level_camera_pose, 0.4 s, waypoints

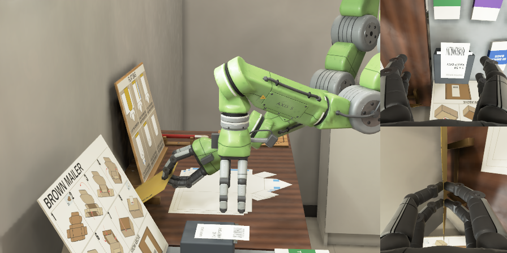R -54 504 1536, -85 51 11, 50 86 -6, 0, tips 18 -5 146, 18 7 145, -18 7 145, -18 -5 146. L 94 466 1294, 0 100 0, -10 0 -99, 126, tips 18 74 147, 18 -74 147, -18 -74 147, -18 74 147. Base. Camera 617, 0 24 97, 100 0 0
R486626634415551511550586494000t500500500i500500500m500500500r500500500 L523617573500600500490500401126t500500500i500500500m500500500r500500500 B500500500

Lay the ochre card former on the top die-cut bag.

R503624631419550531547587482000t500509496i500488494m500489495r500513493
